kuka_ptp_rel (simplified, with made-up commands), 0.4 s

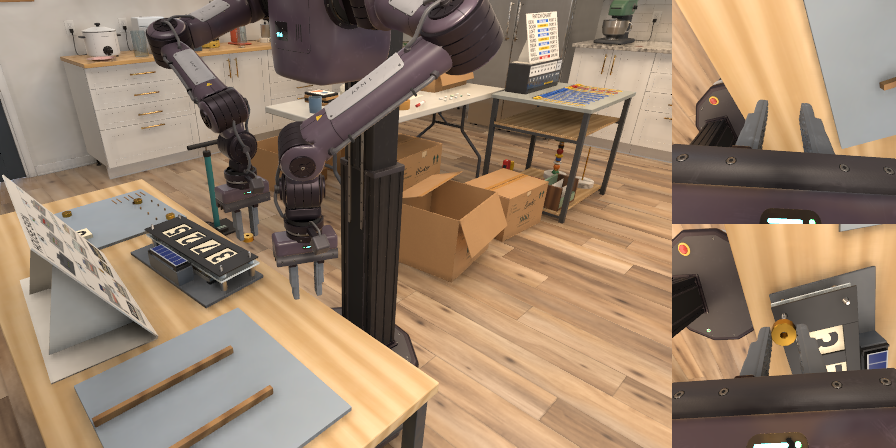R joints 72 -7 -111 82 -69 -15 -93, 330 96 128, 0 0 -100, 100 5 0, 25. L joints 66 75 -107 109 -53 -18 9, 330 355 117, 0 0 -100, 95 -32 0, 32. Torso joints 852. Base. Camera 689 971 618, -51 -73 -46, -82 58 -1

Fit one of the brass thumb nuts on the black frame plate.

R: PTP_REL {A1 -3.19, A2 -1.13, A3 -3.14, A4 -4.97, A5 4.03, A6 -0.67, A7 -3.34}
R: GRIP(0.0)
